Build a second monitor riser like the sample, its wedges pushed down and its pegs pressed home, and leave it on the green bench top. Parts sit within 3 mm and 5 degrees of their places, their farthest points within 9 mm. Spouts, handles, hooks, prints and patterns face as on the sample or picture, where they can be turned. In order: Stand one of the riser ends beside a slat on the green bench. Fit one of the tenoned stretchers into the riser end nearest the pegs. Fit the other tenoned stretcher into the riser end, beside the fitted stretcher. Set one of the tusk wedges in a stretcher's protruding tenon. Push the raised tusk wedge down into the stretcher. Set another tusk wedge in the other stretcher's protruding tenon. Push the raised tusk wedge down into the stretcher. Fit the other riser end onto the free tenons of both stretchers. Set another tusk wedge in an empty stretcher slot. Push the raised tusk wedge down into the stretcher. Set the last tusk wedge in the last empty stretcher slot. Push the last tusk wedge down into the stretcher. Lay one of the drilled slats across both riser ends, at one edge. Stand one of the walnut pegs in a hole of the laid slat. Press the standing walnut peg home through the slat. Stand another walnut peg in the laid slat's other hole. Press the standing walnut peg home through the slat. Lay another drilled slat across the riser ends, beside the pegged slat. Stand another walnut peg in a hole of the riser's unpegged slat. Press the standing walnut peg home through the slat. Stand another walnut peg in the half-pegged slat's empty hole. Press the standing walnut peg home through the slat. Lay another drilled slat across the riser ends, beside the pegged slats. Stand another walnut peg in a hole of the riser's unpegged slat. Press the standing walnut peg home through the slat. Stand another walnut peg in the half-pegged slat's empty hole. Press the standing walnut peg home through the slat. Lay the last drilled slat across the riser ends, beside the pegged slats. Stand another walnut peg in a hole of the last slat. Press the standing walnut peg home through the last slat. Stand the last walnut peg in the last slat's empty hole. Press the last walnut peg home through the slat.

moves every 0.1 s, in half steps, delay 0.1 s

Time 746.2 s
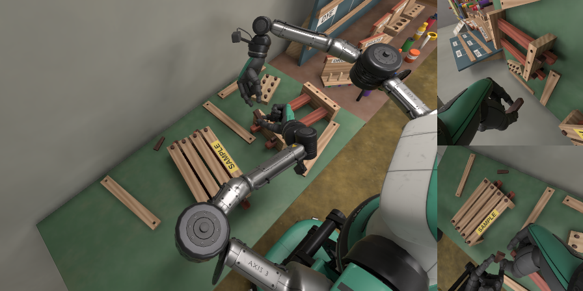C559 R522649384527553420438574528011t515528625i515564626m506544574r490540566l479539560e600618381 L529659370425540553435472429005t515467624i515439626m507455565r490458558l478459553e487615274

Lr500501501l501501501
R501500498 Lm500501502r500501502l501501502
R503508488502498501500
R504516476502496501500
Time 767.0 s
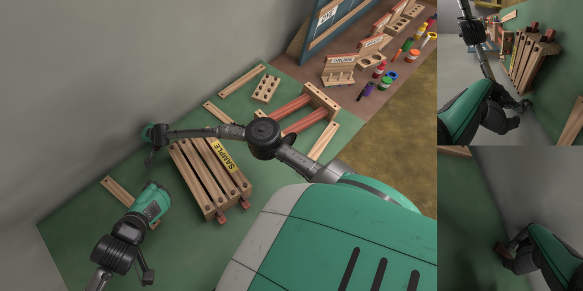C559 R428704382514594532409500541006t515531625i515560627m506544574r490540566l479540559e525641341 L448655306451568555420491441019t515477624i516429626m506456574r490460566l479461559e423622187

Rt501508497i502489496m500500497r500500497l501500497
Rt501510497i502490497
Rt501509498m500500497r500500497
Rm500500497r500500497l500500498
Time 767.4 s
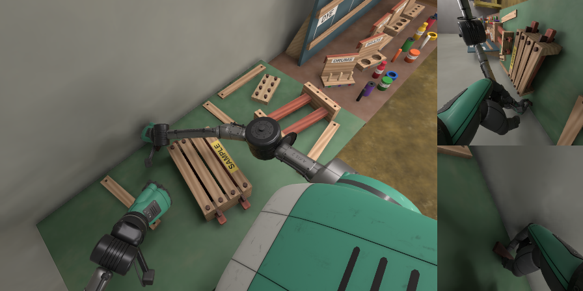C559 R428704382514593533409500541005t515531624i516559626m506544572r491540563l479540557e525641341 L448655306451568555420491441019t515477624i516429626m506456574r490460566l479461559e423622187

hold
R501504498499500502500m500500497r499500497l500500498
R503504499503500508500
R505502498505500513500m500500497r500501498l500501498
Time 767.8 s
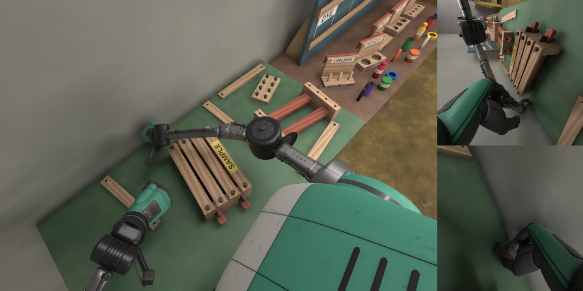C559 R428704382513594533409498541005t515531625i516559626m507544568r490540560l479540555e525641341 L448655306451568555420491441019t515477624i516429626m506456574r490460566l479461559e423622187

R505490498504500511500
R502476501500500504500m500500497r500501498l500501498
R499466502t502507498i501492498r499501499e504478506
R500466500t501506498i500494498m500501500l501500500
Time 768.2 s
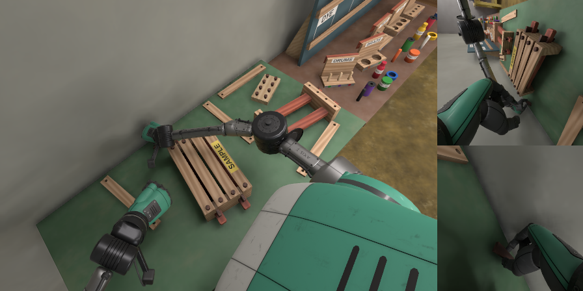C559 R428701382507593535409492541005t515531625i516559626m507544565r490541558l478541553e530640345 L448655306451568555420491441019t515477624i516429626m506456574r490460566l479461559e423622187

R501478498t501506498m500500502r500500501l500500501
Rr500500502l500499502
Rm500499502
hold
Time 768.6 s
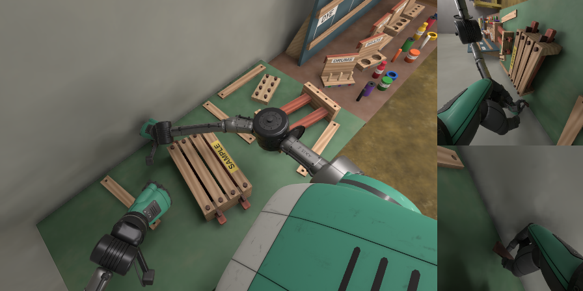C559 R428698382507593535409492541006t515531624i516559626m507544567r490541559l478540554e530637345 L448655306451568555420491441019t515477624i516429626m506456574r490460566l479461559e423622187

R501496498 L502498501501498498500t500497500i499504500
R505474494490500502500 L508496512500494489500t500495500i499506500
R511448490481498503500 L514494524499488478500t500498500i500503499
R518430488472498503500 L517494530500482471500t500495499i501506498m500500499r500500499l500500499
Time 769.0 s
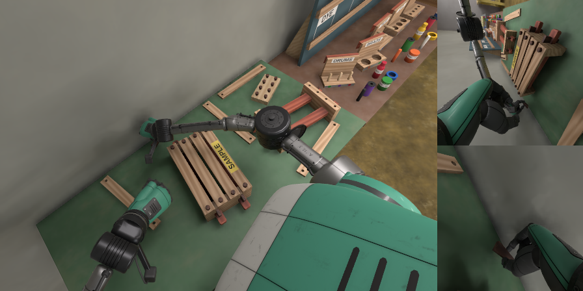C559 R429694381506595530409493541005t515531624i516559626m507544567r490542560l478540554e531636346 L449655307454570554422496438014t515474624i515433626m506456574r490460566l479461559e422622189

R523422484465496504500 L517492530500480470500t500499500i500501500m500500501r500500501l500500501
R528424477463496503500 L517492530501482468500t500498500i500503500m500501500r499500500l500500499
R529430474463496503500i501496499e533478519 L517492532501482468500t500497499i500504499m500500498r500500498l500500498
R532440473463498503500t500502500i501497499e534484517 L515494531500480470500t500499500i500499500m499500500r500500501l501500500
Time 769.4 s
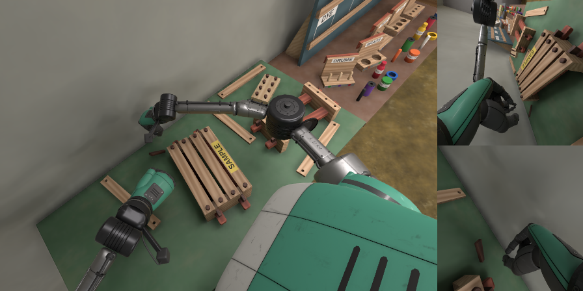C559 R434679376503600507408500539000t516537623i517553624m507544567r490542560l478540554e538632351 L453654314464580548432513428010t515472624i515436625m506457574r490460566l479461559e420620196

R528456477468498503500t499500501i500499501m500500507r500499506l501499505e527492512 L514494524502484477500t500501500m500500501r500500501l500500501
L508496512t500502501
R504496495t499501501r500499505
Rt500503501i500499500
